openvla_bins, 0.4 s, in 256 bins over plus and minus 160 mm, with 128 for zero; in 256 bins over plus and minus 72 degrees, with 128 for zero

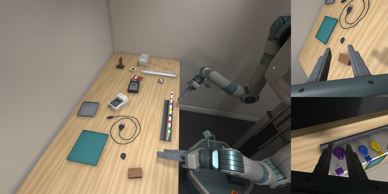R 256 18 1042, -60 74 29, -19 23 -96, 31. L 78 247 622, -77 15 62, 64 10 76, 42. Base. Camera 802, 4 -71 -70

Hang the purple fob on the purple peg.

128 128 128 128 128 128 53 128 128 128 128 128 128 83 128 128 128
